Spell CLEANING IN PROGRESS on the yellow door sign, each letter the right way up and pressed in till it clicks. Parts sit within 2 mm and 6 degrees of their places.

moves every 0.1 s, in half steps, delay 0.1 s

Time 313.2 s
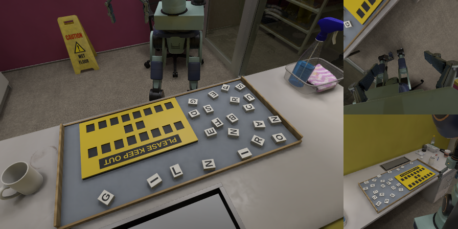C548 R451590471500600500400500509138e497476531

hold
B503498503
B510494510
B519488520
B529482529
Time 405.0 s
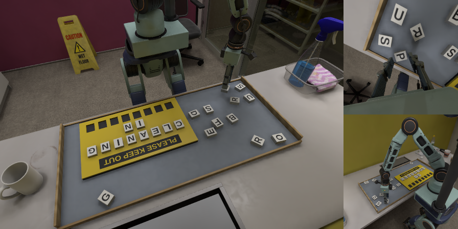C548 R562649434499600500457499410051e522501436

hold
R498514499
R498528499
R500526500
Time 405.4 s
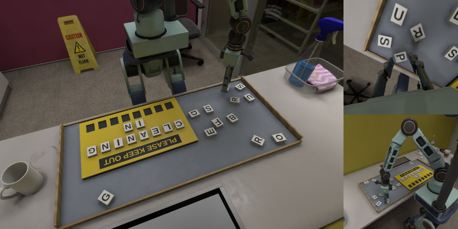C548 R561650434500600500457499410051e523502436

R502514501
hold
R500500500
R500500500500500500479
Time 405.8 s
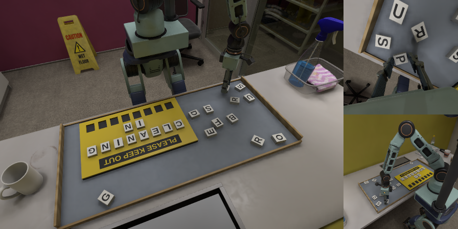C548 R562654434499600500457499410051e526504435

hold
R500500500
hold
hold
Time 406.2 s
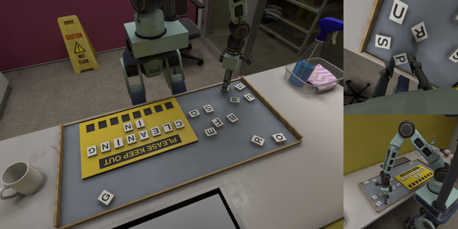C548 R562654434499600500457499410041e526504435

hold
R500478500
R496458499
R480454491500494500500
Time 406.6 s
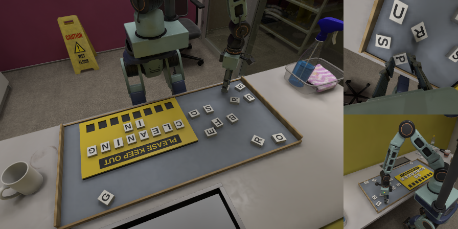C548 R562651434500600500457499410041e522501436

R461462484500486500500
R433474472500478500500
R411484464500472500500
R391490455502466501500
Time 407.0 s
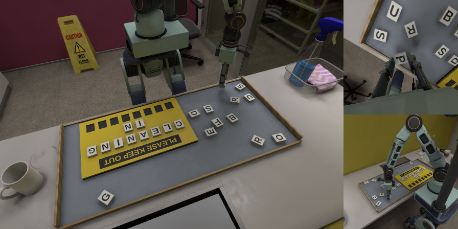C548 R550644429500600499469499405041e510494434

R381494452502462501500
R378498450499460502500
R377498452499460502500
R376500450499460502500e409492476
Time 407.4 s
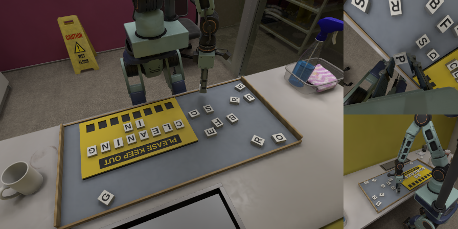C548 R524643419500600500498500400041e491491428

R378502448499460502500e408498478
R389504454499464502500e417502483
R404508460497470501500e433506487
R430516471497478501500
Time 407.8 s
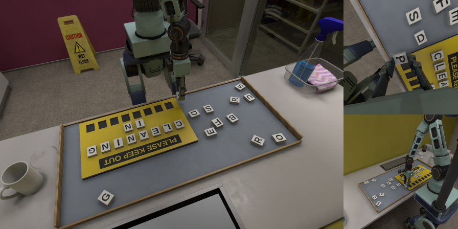C548 R500643408500600500526500403041e472491423

R459522485499486502500
R483524494
R495522496
R501512498
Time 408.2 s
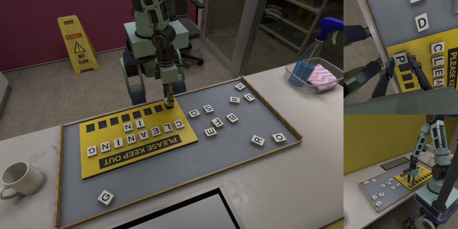C548 R491647405500600500534500406041e471494419

hold
hold
R500506500
R500512500
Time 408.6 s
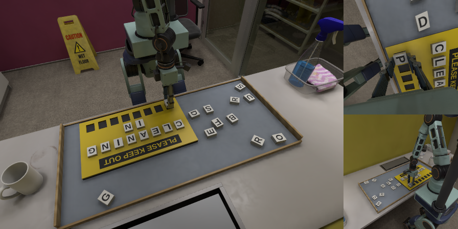C548 R491649405499600500534500406041e473494418

R500516500
R500518500
R499522502
R499528502
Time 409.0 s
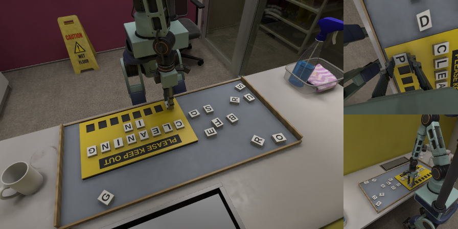C548 R492652405500600500534500406041e477496416

R500532500
R500532500
R501502496500500500500
hold
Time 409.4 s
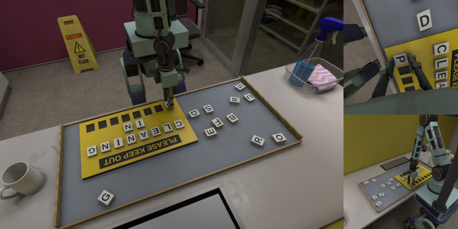C548 R491652405500600498534498406041e481496416

hold
hold
hold
hold
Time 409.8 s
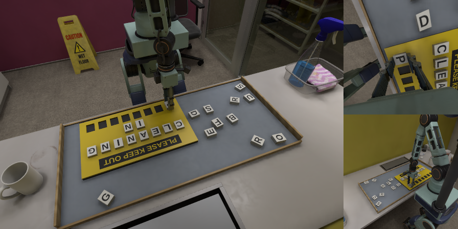C548 R492652405500600498534499406041e480496417

R500500500
R500496500
hold
hold
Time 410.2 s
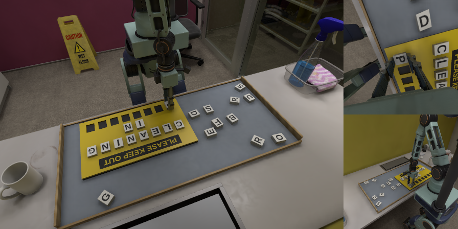C548 R492652405500600498534499406041e480496417

R500500500
hold
hold
hold
R500500500500500500510
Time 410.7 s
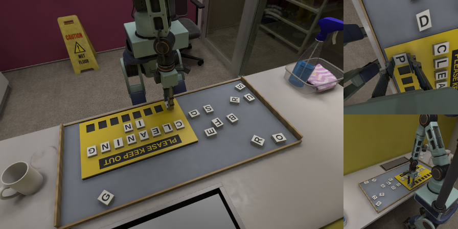C548 R492652405500600498534499406041e481496417

R500500500500500500508
hold
hold
R500498500
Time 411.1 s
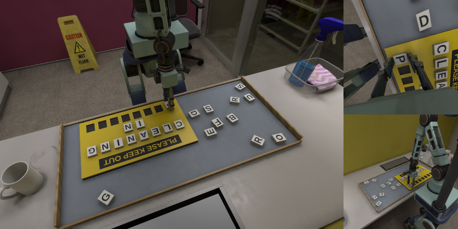C548 R492652405500600498534499406049e480496417

R500486500
R501468498
R509460499500510500500
R525464502500522500500
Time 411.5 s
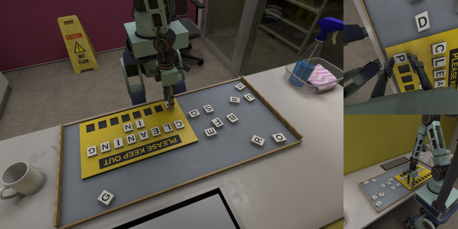C548 R492649404499600498534499406049e475494419

R549474505500538500500
R570484506501554498500
R585492507503566499500
R593496507503576499500
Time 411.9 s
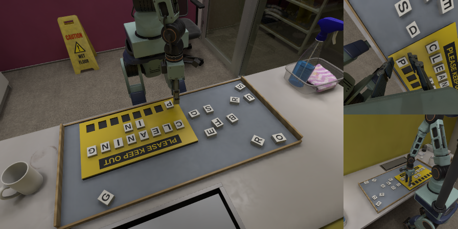C548 R501642406499600498507498400049e477490424

R599498509501580498500
R597500509501578498500
R597500509501578498500
R597500507501580498500
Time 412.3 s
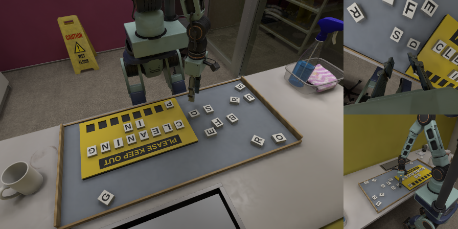C548 R523642408499600499450499413049e492492426

R597500509501580498500
R597502509500578500500
R595502508500578500500e562522518
R595504508501578498500
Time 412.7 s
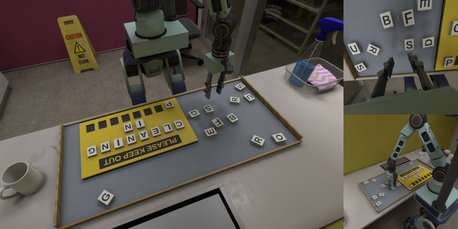C548 R544642410499600500410499457049e508495431

R587508507501572498500
R576512506498562499500
R556522505498546499500
R533532503501528498500
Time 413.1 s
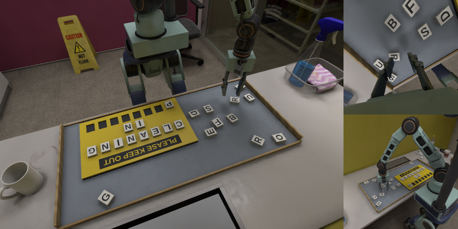C548 R565644412499600500401499515049e524502436

R517530500501514498500
R504520499
R500510500
hold
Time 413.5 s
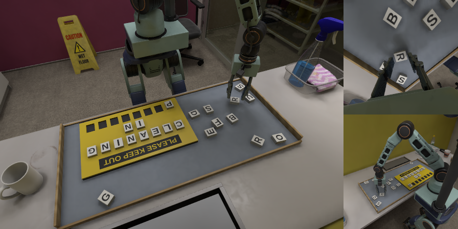C548 R569649412499600500403499524049e527506435

hold
hold
R500512500
R498524499
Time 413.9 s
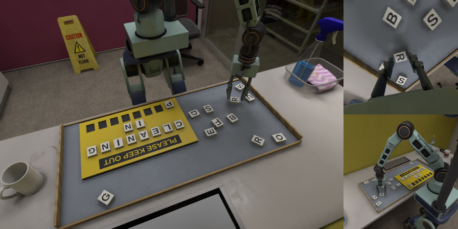C548 R568651412500600500403500524049e528507434

R498522499
R500512500
hold
hold
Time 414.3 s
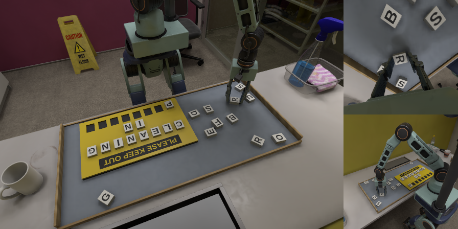C548 R568654412500600500403499524049e529509433

R500500500500500500481
hold
hold
hold
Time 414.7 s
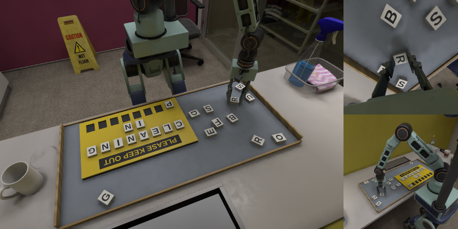C548 R568654412500600500403499524041e529509433

hold
hold
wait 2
R500478500
R498458499500498500500
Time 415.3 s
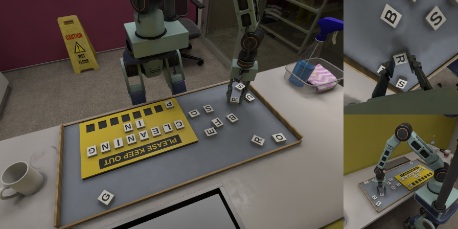C548 R568652412500600500403500524041e528508434

R484454497500488500500
R464464494500474500500
R439476493500458500500
R419484490500444500500
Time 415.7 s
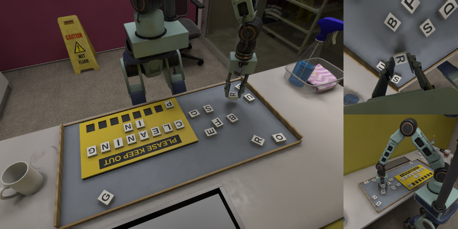C548 R563645411500600500401500510041e523502435

R400490488500432500500
R392494487502424501500
R388496488501420503500
R390498487499422502500
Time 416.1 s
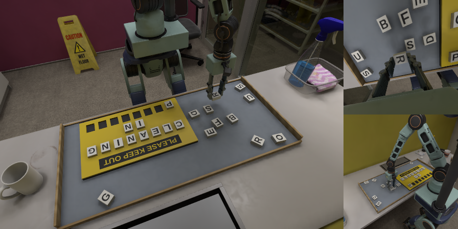C548 R540643408500600500409500458041e507496429

R388498486499420502500
R388498486502422501500
R386500487502422501500
R388502486499422502500
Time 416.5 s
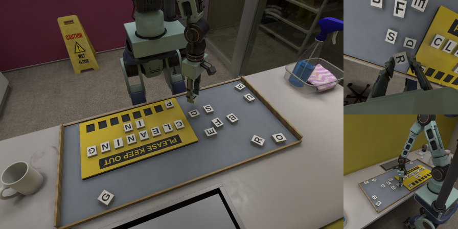C548 R516642405500600501449500414041e490492425

R388502486499420502500
R390502487499424502500
R398504487499430502500
R415506489499440502500
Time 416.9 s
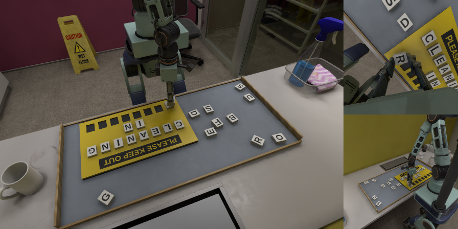C548 R491643402500600500506500400041e471491423

R441514494499458502500
R461524497500474500500
R484526498500488500500
R494522498499496502500e508514477
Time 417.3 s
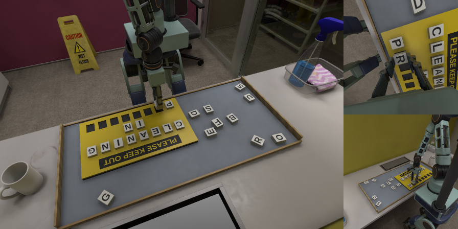C548 R480647401500600500533500406041e460493421

R500512500e507508486
Re505502498
hold
hold
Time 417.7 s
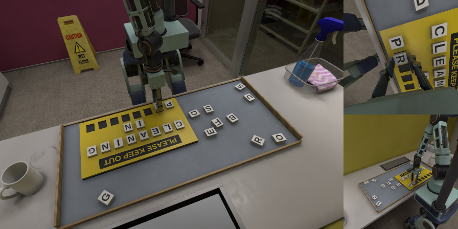C548 R480649401499600500534500406041e461495418

R500504500
R500510500
R500514500
R502518501
